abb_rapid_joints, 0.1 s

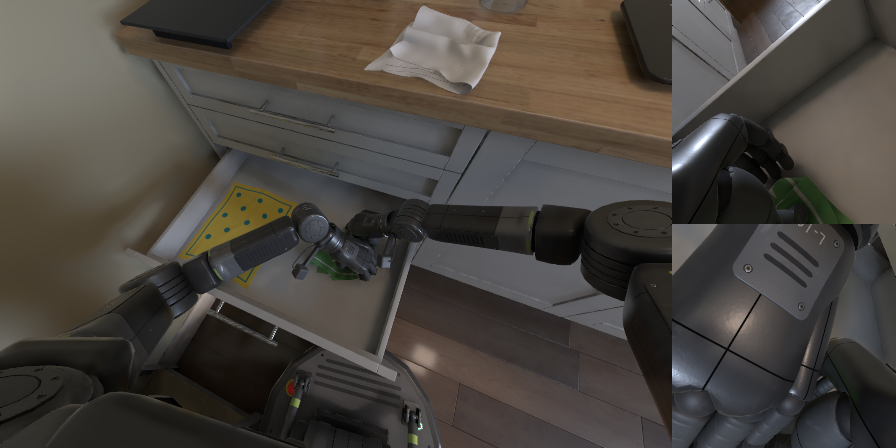R joints 87 14 -116 79 76 -19 -1, 496 60 489, 0 1 -100, 27 96 1, 33, tips 15 22 124, 21 70 125, 4 71 125, -13 72 122, -28 74 109. L joints 42 32 -54 98 69 -65 -57, 404 63 493, 0 0 -100, 14 99 0, 34, tips 15 -22 124, 21 -71 126, 4 -71 125, -13 -72 122, -28 -74 109. Torso joints 110. Base. Head 14 46. Camera 210 20 1153, 44 17 -88, 23 -97 -7
T_ROB_R: MoveAbsJ [87.5,13.7,-116.5,78.8,76.0,-19.3,-1.5], vmax, fine, tool0;
T_ROB_R: g_MoveTo 33.4;
T_ROB_R: Set_thumb [15.0,22.2,124.2];
T_ROB_R: Set_index [20.8,70.0,125.3];
T_ROB_R: Set_middle [3.6,71.3,125.3];
T_ROB_R: Set_ring [-12.6,71.9,121.6];
T_ROB_R: Set_little [-27.8,73.8,109.2];
T_ROB_L: MoveAbsJ [42.0,32.1,-54.1,97.9,69.2,-65.1,-56.7], vmax, fine, tool0;
T_ROB_L: g_MoveTo 34.0;
T_ROB_L: Set_thumb [14.9,-22.2,124.2];
T_ROB_L: Set_index [21.0,-71.1,125.5];
T_ROB_L: Set_middle [3.7,-71.2,125.1];
T_ROB_L: Set_ring [-12.7,-71.7,121.8];
T_ROB_L: Set_little [-27.5,-73.8,109.2];
Set_torso [109.7];
Set_base [0.0,0.0,0.0];
Set_head [14.0,46.1];

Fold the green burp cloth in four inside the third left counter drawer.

T_ROB_R: MoveAbsJ [87.4,13.6,-116.7,78.5,75.9,-19.6,-1.5], vmax, fine, tool0;
T_ROB_R: g_MoveTo 24.8;
T_ROB_R: Set_thumb [15.0,27.2,124.2];
T_ROB_R: Set_index [20.8,65.5,125.3];
T_ROB_R: Set_middle [3.6,66.3,125.3];
T_ROB_R: Set_ring [-12.6,66.9,121.6];
T_ROB_R: Set_little [-27.8,68.8,109.2];
T_ROB_L: MoveAbsJ [42.0,32.1,-54.1,98.0,69.2,-65.1,-56.7], vmax, fine, tool0;
T_ROB_L: g_MoveTo 24.4;
T_ROB_L: Set_thumb [14.9,-27.2,124.2];
T_ROB_L: Set_index [21.1,-65.0,125.5];
T_ROB_L: Set_middle [3.7,-66.2,125.1];
T_ROB_L: Set_ring [-12.7,-66.7,121.8];
T_ROB_L: Set_little [-27.6,-68.8,109.2];
Set_base [0.1,-0.3,0.0];
